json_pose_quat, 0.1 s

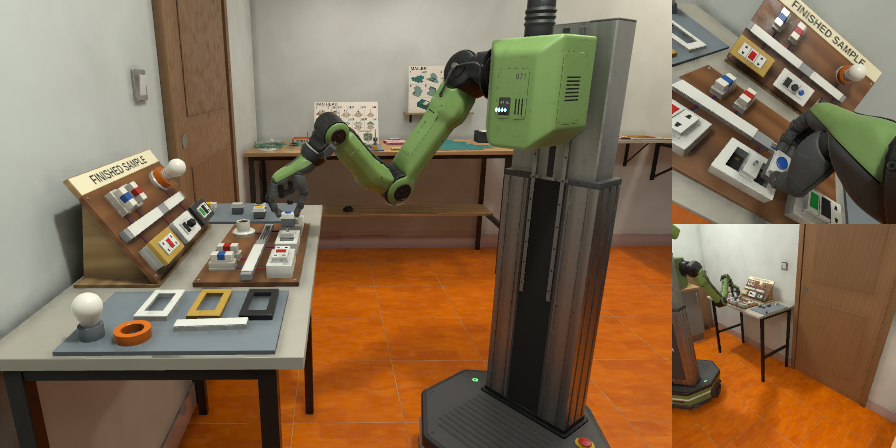R 528 -319 897, 1 -2 -100, 81 -59 2, 26, tips 17 27 124, 23 69 125, 7 68 125, -11 43 56. Base. Camera 1103 672 1200, -56 -78 -28, -81 59 -1
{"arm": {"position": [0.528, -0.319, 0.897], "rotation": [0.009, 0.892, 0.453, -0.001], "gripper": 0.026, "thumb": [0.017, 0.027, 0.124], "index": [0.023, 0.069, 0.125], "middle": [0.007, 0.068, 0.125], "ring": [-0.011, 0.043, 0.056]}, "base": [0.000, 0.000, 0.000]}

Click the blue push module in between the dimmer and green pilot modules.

{"arm": {"position": [0.528, -0.318, 0.895], "rotation": [0.010, 0.892, 0.453, 0.000], "gripper": 0.012, "thumb": [0.019, 0.053, 0.115], "index": [0.022, 0.054, 0.121], "middle": [0.005, 0.056, 0.120]}}
